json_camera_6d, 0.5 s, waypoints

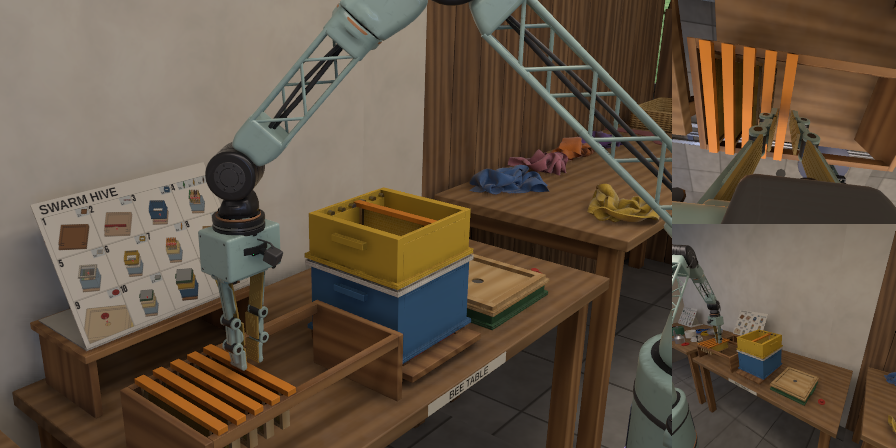R -161 230 1394, 1 94 33, 68 -25 69, 25. Base. Camera 874, -1 -94 -34
{"arm": {"position": [-0.161, 0.230, 1.394], "rotation": [-0.734, -0.217, 0.643, 0.678, -0.254, 0.689], "gripper": 0.025}, "base": [0.000, 0.000, 0.000]}

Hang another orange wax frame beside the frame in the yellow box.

{"arm": {"position": [-0.162, 0.249, 1.400], "rotation": [-0.736, -0.216, 0.642, 0.677, -0.255, 0.690], "gripper": 0.025}, "base": [0.000, 0.000, 0.000]}
